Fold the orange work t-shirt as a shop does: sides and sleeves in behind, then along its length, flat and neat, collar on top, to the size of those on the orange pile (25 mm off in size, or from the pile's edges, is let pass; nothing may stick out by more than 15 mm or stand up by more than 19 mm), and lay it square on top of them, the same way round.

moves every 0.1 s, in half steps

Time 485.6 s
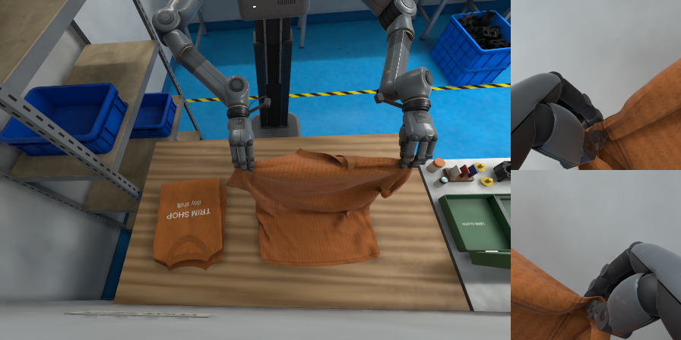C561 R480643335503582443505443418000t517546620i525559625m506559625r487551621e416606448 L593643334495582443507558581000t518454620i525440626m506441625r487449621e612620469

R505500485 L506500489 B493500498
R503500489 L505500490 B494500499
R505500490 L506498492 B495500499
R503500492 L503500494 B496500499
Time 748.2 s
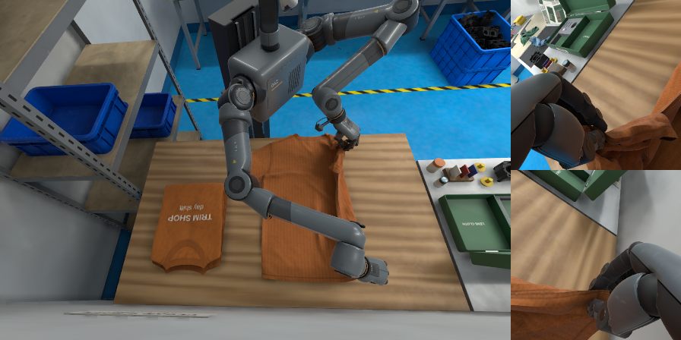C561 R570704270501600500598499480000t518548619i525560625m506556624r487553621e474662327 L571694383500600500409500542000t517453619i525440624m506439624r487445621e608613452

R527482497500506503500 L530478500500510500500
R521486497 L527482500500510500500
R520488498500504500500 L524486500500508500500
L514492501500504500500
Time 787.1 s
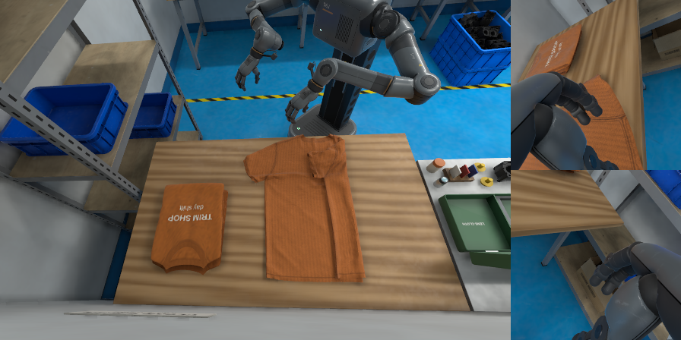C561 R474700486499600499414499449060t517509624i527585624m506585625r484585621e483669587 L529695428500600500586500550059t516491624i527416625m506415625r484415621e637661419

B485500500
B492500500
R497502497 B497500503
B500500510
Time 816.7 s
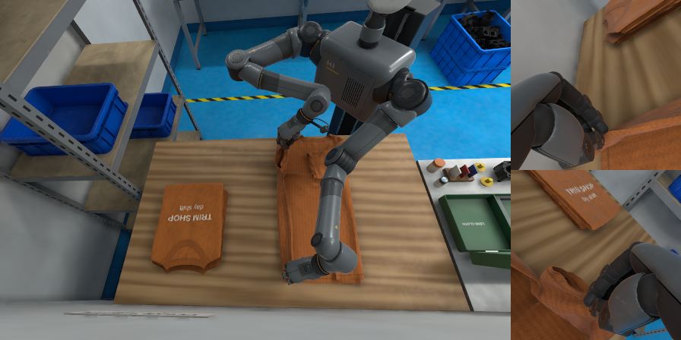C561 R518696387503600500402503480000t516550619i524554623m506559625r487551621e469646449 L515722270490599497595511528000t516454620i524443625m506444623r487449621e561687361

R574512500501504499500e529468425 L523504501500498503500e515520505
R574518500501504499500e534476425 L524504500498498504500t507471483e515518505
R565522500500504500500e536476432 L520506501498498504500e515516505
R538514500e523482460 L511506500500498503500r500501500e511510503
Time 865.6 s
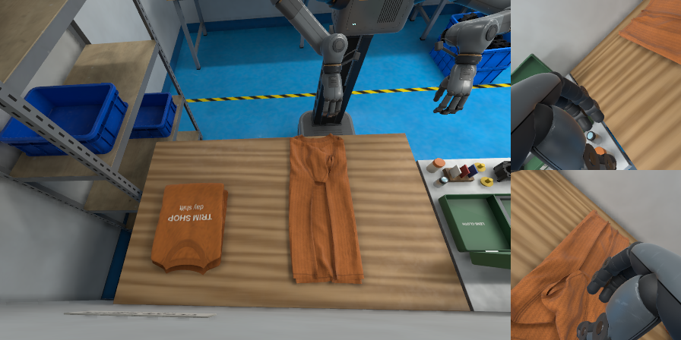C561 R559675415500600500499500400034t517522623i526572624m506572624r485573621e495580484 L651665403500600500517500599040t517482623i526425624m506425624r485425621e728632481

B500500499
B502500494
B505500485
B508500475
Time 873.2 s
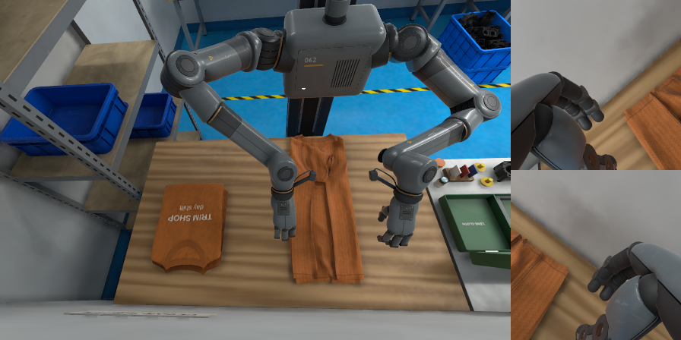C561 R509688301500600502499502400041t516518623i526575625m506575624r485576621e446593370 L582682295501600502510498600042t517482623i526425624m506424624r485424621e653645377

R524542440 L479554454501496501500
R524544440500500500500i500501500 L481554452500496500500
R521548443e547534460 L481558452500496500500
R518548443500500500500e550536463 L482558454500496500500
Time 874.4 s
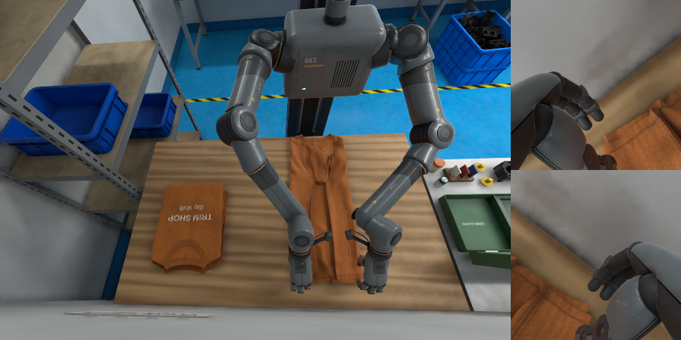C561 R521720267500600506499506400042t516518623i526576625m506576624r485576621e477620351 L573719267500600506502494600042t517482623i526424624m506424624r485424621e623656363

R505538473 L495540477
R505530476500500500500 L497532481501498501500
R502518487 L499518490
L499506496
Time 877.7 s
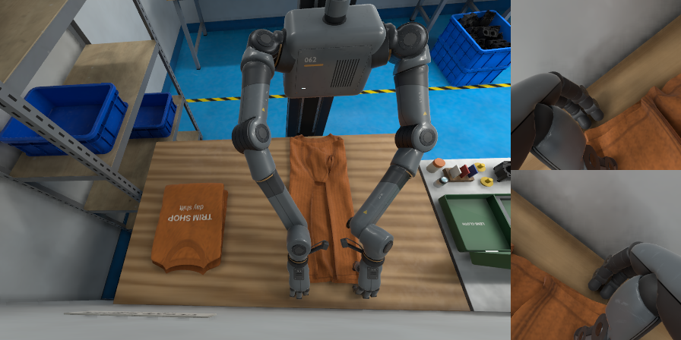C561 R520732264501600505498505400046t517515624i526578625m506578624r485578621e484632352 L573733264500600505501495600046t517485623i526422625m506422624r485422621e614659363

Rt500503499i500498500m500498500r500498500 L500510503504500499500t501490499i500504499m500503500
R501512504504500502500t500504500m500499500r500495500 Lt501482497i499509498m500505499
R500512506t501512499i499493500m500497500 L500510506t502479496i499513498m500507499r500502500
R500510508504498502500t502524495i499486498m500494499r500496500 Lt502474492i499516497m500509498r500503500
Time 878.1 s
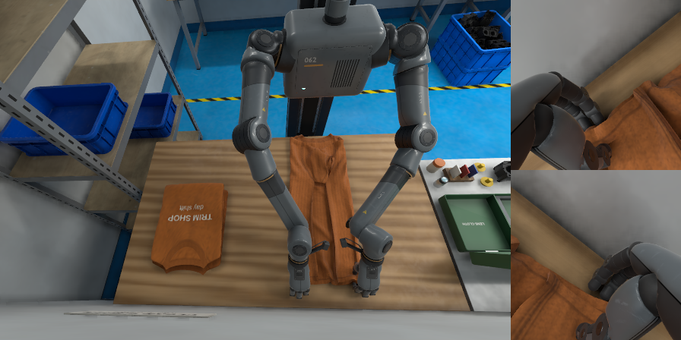C561 R520732264500600506498506400037t517523623i526576625m506576624r485573621e484632351 L573733265500600506501494600020t518467621i525432623m506427623r485428621e614659363

R501510510506498500500t502527492i499482496m500492498r500497500 L501508504503500500500t502482494m500508499r500505500
R500510508506500500500t504533487i498477494m500488497r500495500 L501506504t501493498i500506499m500506500r501506500
R500508506t502518493i499486496m500490498r501494500 L500506506503500500500t500502502i500501501m500503501r500505500
R500504506t501506499i499493499m500494500r501494500 L501506507504500499500t499506503i500499501m500500501r500502500
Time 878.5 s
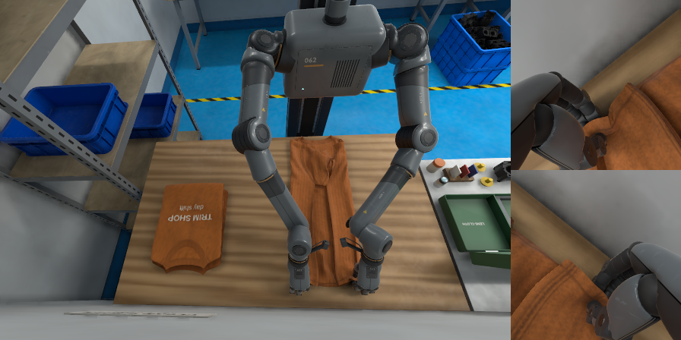C561 R520733265500600508499508400002t518545617i525562622m506565622r486567621e484632351 L573733266500600507501493600005t518458619i525438623m506434623r486434621e614659363

R501506507503500500500t500501501i500494499r501494500 L501508507t499511504i500497501m500499501
R500508506504500502500t500497503i500496500m500498501r500495500 L501508507503500500500t499515504i500495501m500499501r500498500
R500510508t500496503r500496500 L501510507504500502500t499511503i500497501m500500501r500500499
R500510508t499494502i500498500r500499500 L501510507t499503501m500499501r500503500
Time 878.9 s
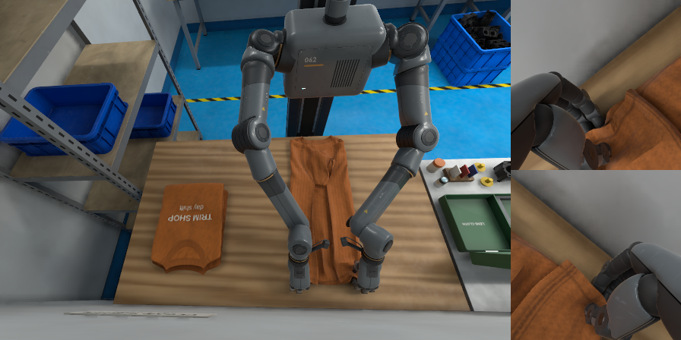C561 R520733266500600509498509400004t518543620i525561623m506564624r486562621e484631351 L573733267500600509501491600018t517468622i525435623m506433624r486433621e615659363

R498510507503500500500t499487504i500503502m500500501r500502500 L501510507504500499500t500492499i500502500m500501500
R498510507506500500500t499486504m500500501 L501510507t502479493i499510497m500505498
R500510508t499491503i500502501m500499501r500500499 L501510507504500499500t504469486i499517494m500509497
R500512508504500502500t500502500i500499500m500499500r500495500 L501508504t505470484i499518493m500510497r500502500
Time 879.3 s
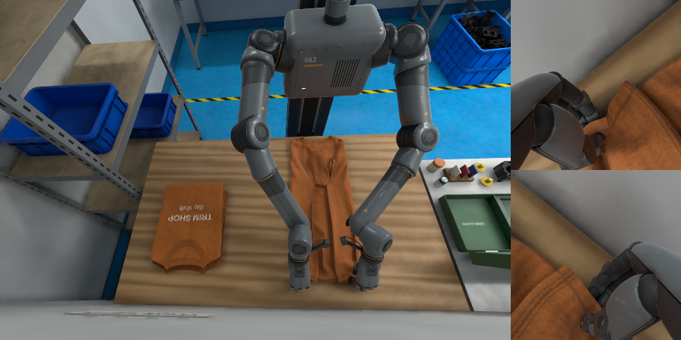C561 R520732267500599510498510401016t517531623i525563624m506563625r486563621e484631351 L573733268500599510501490599001t518456619i525440622m506437622r486436621e615659364

R500512508506500500500t501515496i499493498m500496499 L501508504503500500500t504476487
R498512510t503526490i499486495m500493497 L501508504504500502500t504475486i499516494m500508497r500503500
R500510508t504532484i499482493m500490496r500498500 L501508507506500500500t504475486i499518494m500509497
R500506506504500502500t505530483i499482492m500491496r500498500 Lt504475485r500502500
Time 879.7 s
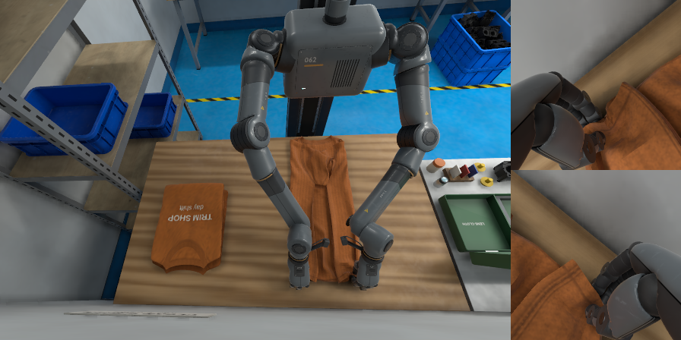C561 R521733268500599512498512401000t516543620i525558623m506560623r486558621e483630351 L572733269500599512501488599000t517455619i525440623m506438623r486439621e616659364

R498508504t505529484m500491496 L503510506504500499500t505474485i498519493m500510497r500502500
R500508506i498481492m500490496 L501510507i498519492r500502500
R498508507503500500500t506528484i498480491r500499500 Lt505473484i498520492m500510496r500502500
Ri498479491m500488495r500498500 L503510506m500511496
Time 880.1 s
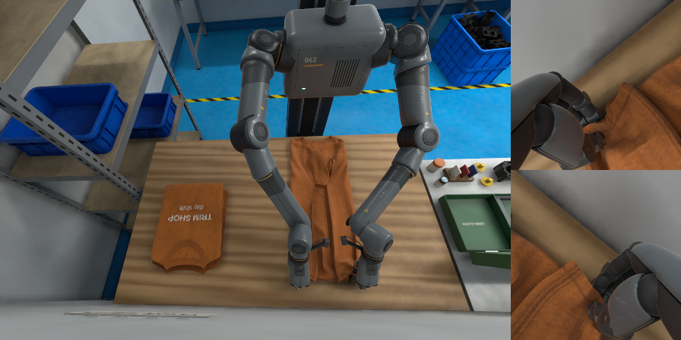C561 R520732269500599514498514401000t515546620i525559624m506560624r487556621e483630351 L572733269500599513501487599000t517455619i525440623m506438623r486442621e616659364

R498510504 L503510506r500501500
R500510506t507528484 Lt505472484r500501500
Ri498478490r500499500 L503510506
Rt507528484 Lm500511496r500501500
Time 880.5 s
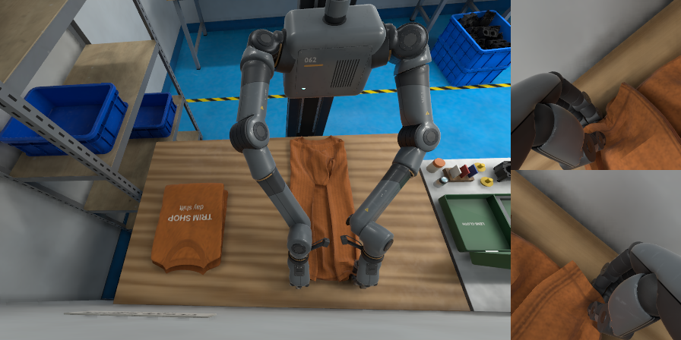C561 R520732269500599514498514401000t515546620i525559624m506560624r487555621e483630351 L573733270500599513501487599000t517455620i525440624m506438624r487443621e616659364

R498512507m500487495 L501510504t505471483i498521491
L501510504m500512495
Rr500499500
Rt507528483m500487494
hold
R500510506 L501510504
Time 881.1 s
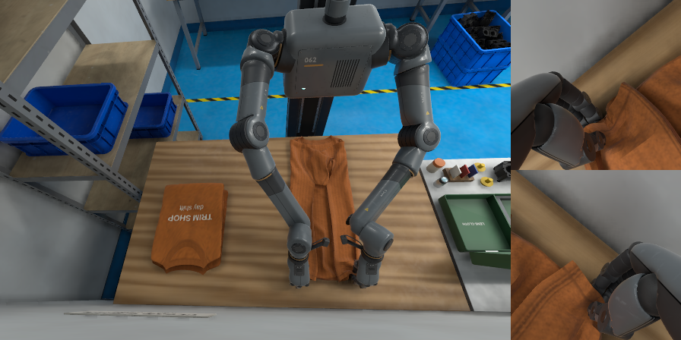C561 R520732269500599513498513401000t515546620i525559624m506560625r487554621e483630351 L573733270500599513501487599000t517455620i525440624m506438624r487443621e616659364

R500502511499498501500 L502502511499500499500
R499494520496498501500 L502492520496500498500
R498482524493500501500 L503480524494500500500r500501500
R500472527492500500500 L502470528493500501500i498522491
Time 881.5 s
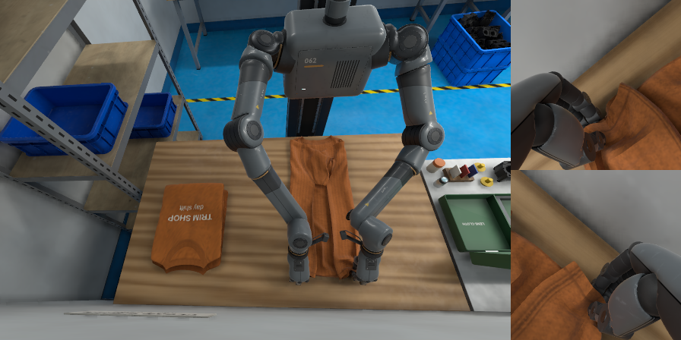C561 R520731273499599510499510401000t515546620i525558624m506560625r487553621e478626351 L573731273501599510501490599000t517455620i525440624m506438624r487444621e622661367

R501466531493500498500 L503466533493500501500
R501466537493500498500e464464506 L503466536494500500500
R501462540492500500500e461466508 L503462538494500500500i498522490m500512495
R501460540494500500500 L501460540493500501500
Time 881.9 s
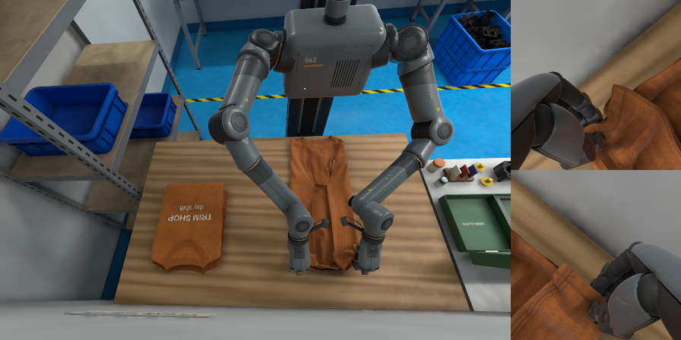C561 R521724279500600505499505400000t515546620i525558624m506560625r487553621e469619353 L573724280500600505501495600000t517455620i525440624m506439624r487444621e631662372

R501458543497500500500 L502460544494500500500
R502454547497500500500 L502456547497500500500e536492521
R501456548497500500500 L502454547e536488519
R502456547 L502456547500500500500e532490517
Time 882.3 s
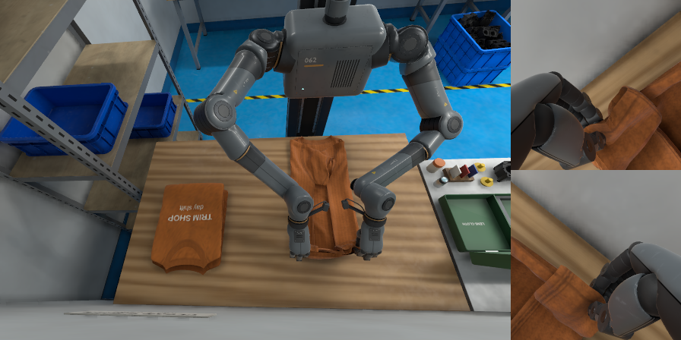C561 R521713290500600501499501400000t515546620i525558624m506560625r487553621e461612356 L573714290500600501501499600000t517455620i525440624m506439624r487444621e640661377

R502458547 L501458545e529492517
R502456544 L502456544
R501458543 L502456544
R501458543 L504458543
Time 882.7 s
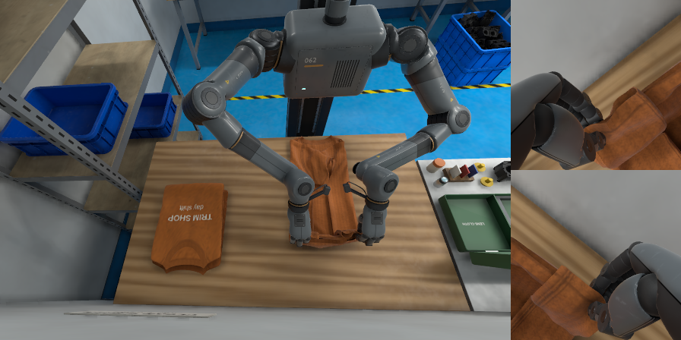C561 R522703300500600500499500400000t515546620i525558624m506560625r487553621e455605360 L574704300500600501501499600000t517455620i525440624m506439624r487444621e646659381

R500462541e487468515 L502462541
R501464537 L501466537
R501470531 L503470530
R502476526 L502474526
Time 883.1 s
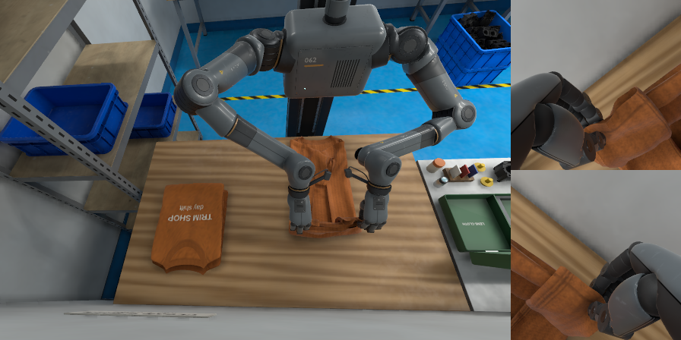C561 R522696307500600501499501400000t515546620i525558624m506560625r487553621e452599364 L574697308500600501501499600000t517455620i525440624m506439624r487444621e650657383

R499484514 L499486514
L500496506
L500500500
hold
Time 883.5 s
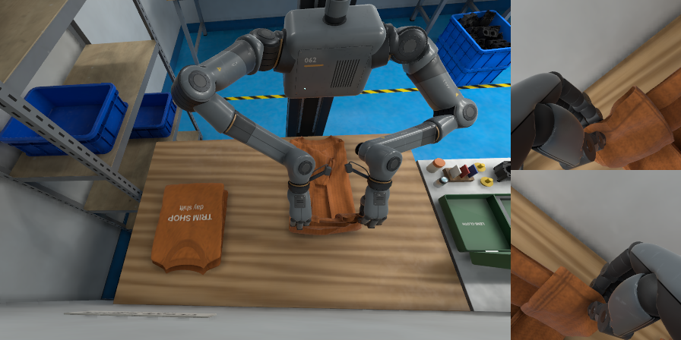C561 R522694310500600501499501400000t515546620i525558624m506560625r487553621e451598365 L574694311500600501501499600000t517455620i525440624m506439624r487444621e650657384

hold
hold
hold
hold
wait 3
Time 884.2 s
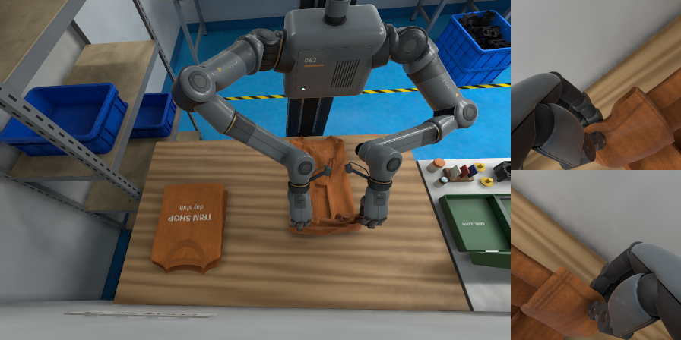C561 R522694310500600501499501400000t515546620i525558624m506560625r487553621e451598365 L574694310500600501501499600000t517455620i525440624m506439624r487444621e650657384

B495500500
B483500500
R501498504 B468500500
B456500500
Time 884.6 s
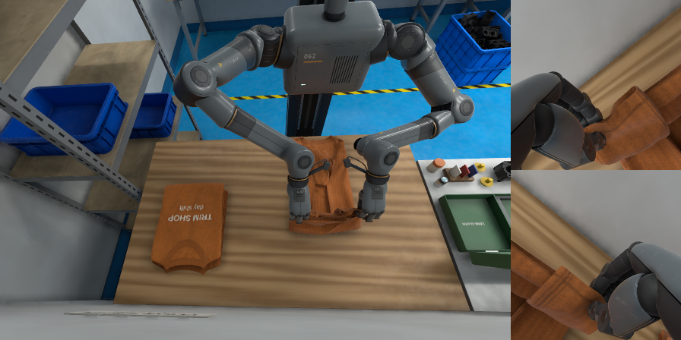C561 R522695316500600502499502400000t515546620i525558624m506560625r487553621e451598372 L574695316500600502502498600000t517455620i525440624m506439624r487444621e650657391

B447500499
B443500499
B444500499
B451500500
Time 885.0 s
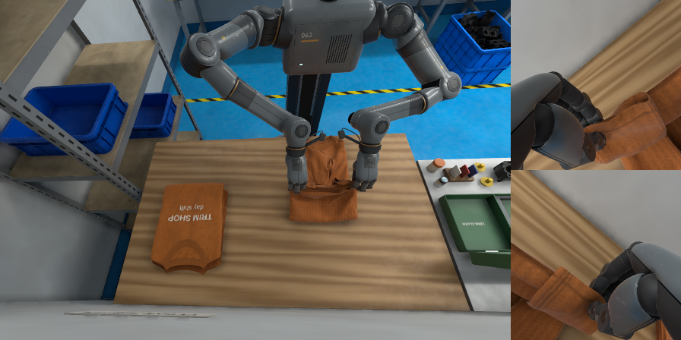C561 R522693342500600501498501400000t515546620i525558624m506560625r487553621e451598396 L574694342500600501502499600000t517455620i525440624m506439624r487444621e651657415

B461500500
B474500500
B488500500
hold
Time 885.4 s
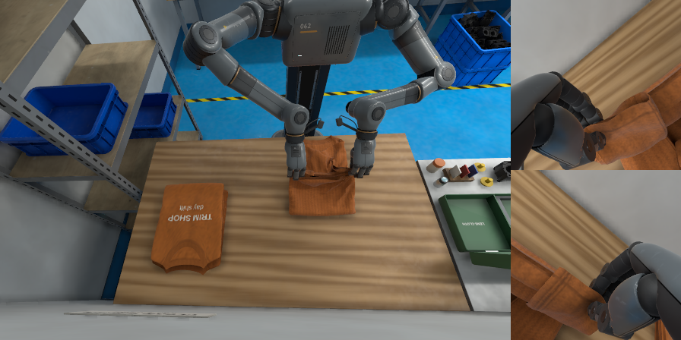C561 R522693354500600500498500400000t515546620i525558624m506560625r487553621e451598408 L574694355500600501502499600000t517455620i525440624m506439624r487444621e651657427

hold
hold
hold
hold
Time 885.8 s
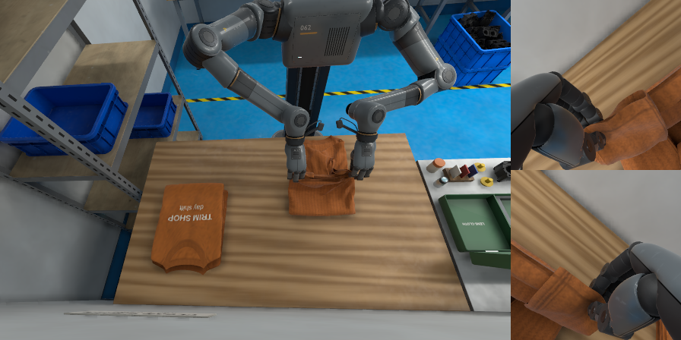C561 R522694353500600501498501400000t515546620i525558624m506560625r487553621e451598408 L574694354500600501502499600000t517455620i525440624m506439624r487444621e651657427

hold
hold
hold
hold
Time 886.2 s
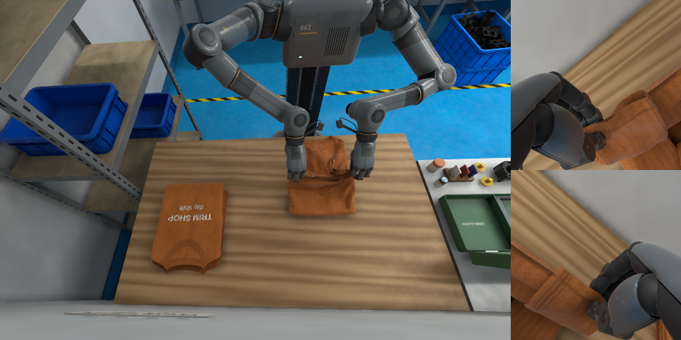C561 R522694353500600501498501400000t515546620i525558624m506560625r487553621e451598408 L574695353500600501502499600000t517455620i525440624m506439624r487444621e651657427

R500500500 L500498500
R499500499 L500498497 B499500500
R500500494 L500500494 B497500500
R500500492 L499500493 B496500500
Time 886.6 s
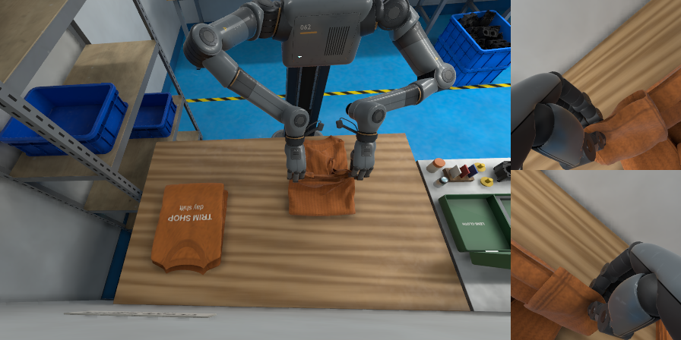C561 R522694353500600501498501400000t515546620i525558624m506560625r487553621e451598409 L574695353500600501502499600000t517455620i525440624m506439624r487444621e651657427

R500498492 L500500492 B495500500
R499498490 L500500489 B494500500
R499500487 L499500487 B493500500
R499500484 L499498484 B492500501
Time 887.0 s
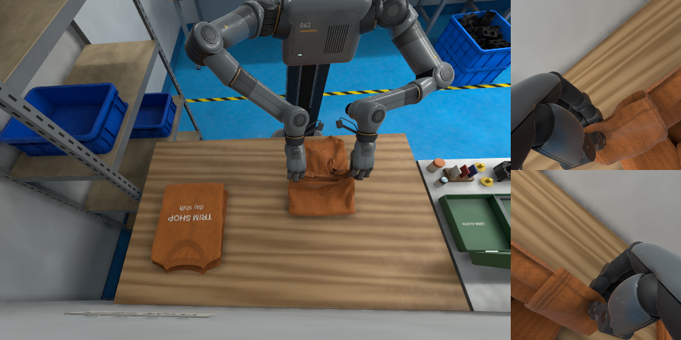C561 R522694353500600501498501400000t515546620i525558624m506560625r487553621e452598411 L574695353500600501502499600000t517455620i525440624m506439624r487444621e650657428

R499500482 L499498482 B491500501
R501500480 L499500482 B490500500
R500500479 L500500479 B489500500
R498498477 L500500476 B488500500
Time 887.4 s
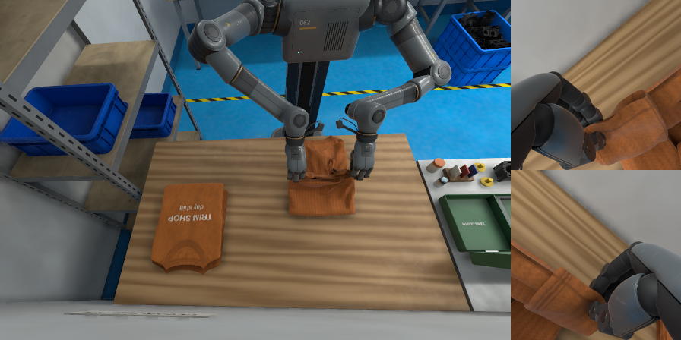C561 R522694353499600501499501400000t515546620i525558624m506560625r487553621e453599414 L575695353500600501502499600000t517455620i525440624m506439624r487444621e648657430

R500498476 L498500474 B487500500
R500500473e516496491 L500498473 B486500500
R501500472e516496491 L500498473 B486500500
R500498470 L501500472 B485500500
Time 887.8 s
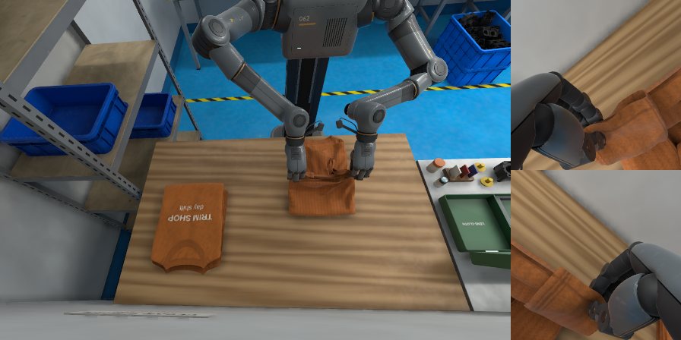C561 R522694353500600501499501400000t515546620i525558624m506560625r487553621e456598418 L575694353500600501502499600000t517455620i525440624m506439624r487444621e646656434

R499500469 L499500469 B485500500
R499500469 L499500469 B484500500
R500498467 L499500469 B484500500
R500498467 L499500469 B484500500
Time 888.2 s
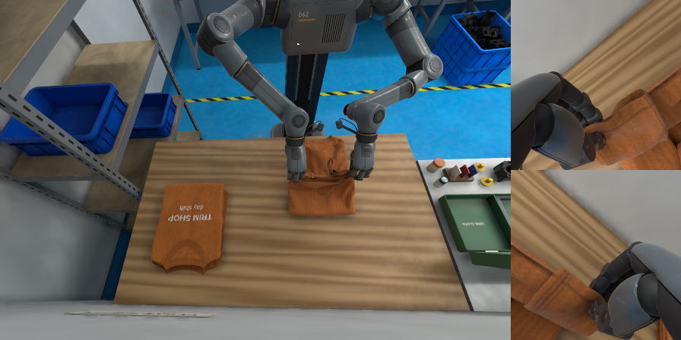C561 R522694353500600501499501400000t515546620i525558624m506560625r487553621e459599423 L575695353500600502502498600000t517455620i525440624m506439624r487444621e643656437

R500498467 L500498467 B483500500
R500502467 L500500467 B483500500
R499500469 L500500467 B483500500
R497498467e519500491 L499498466e485488481 B483500500
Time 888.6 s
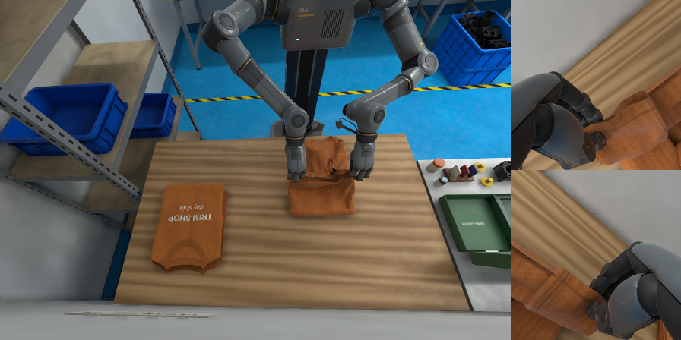C561 R522694353500600501498501400000t515546620i525558624m506560625r487553621e462601429 L575694353500600501502499600000t517455620i525440624m506439624r487444621e639655441

R499500466 L499500466 B483500500
R500500467 L500500467 B484500500
R501500469 L499500469 B484500500
R500500467 L499498469 B484500500
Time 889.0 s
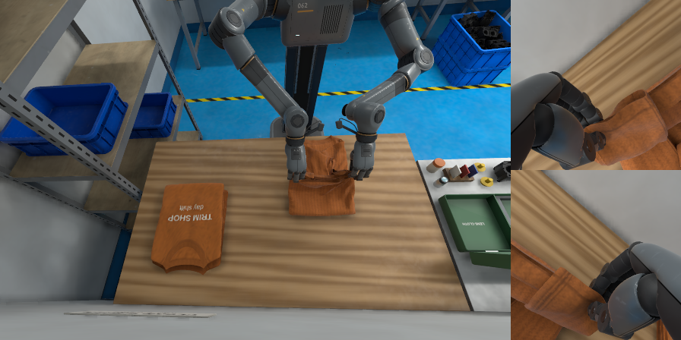C561 R522694353500600501499501400000t515546620i525558624m506560625r487553621e466602434 L575695353500600502501498600000t517455620i525440624m506439624r487444621e636652445

R499500469 L499500469 B484500500
R497498470 L500498470 B485500500
R500498470 L501500472499500499500 B486500500
R501498472 L498500472 B486500500
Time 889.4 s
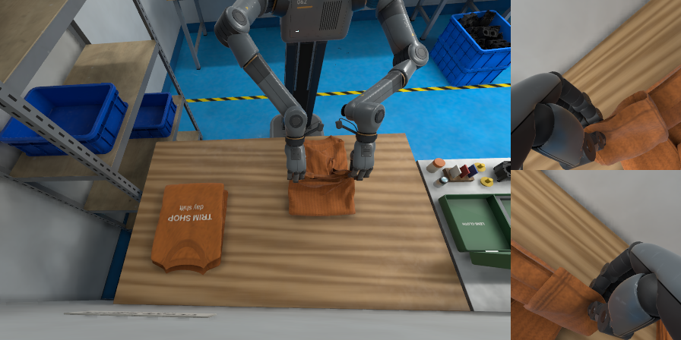C561 R522694353500600501499501400000t515546620i525558624m506560625r487553621e470604439 L575694353500600501502499600000t517455620i525440624m506439624r487444621e631651448

R501500475e522504491 L498500474 B487500500
R500500476 L500500476 B488500500
R500498479 L498500477 B489500500
R498500480 L500500479 B489500500
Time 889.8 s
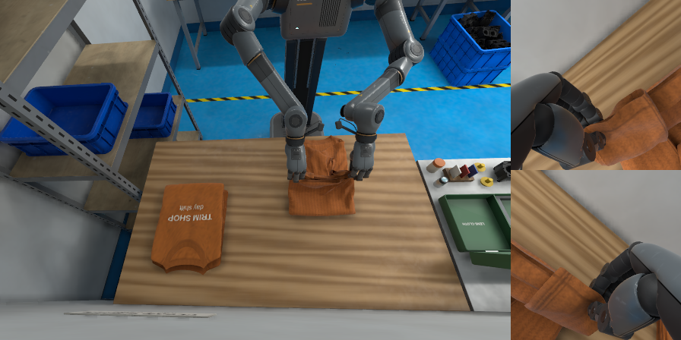C561 R522694353500600501498501400000t515546620i525558624m506560625r487553621e474605443 L575695353500600501501499600000t517455620i525440624m506439624r487444621e627649451

R499500482 L499498482 B490500500
R499500482 L499500484 B491500500
R499500484 L501500486 B492500500
R502500487 L499500487 B493500500
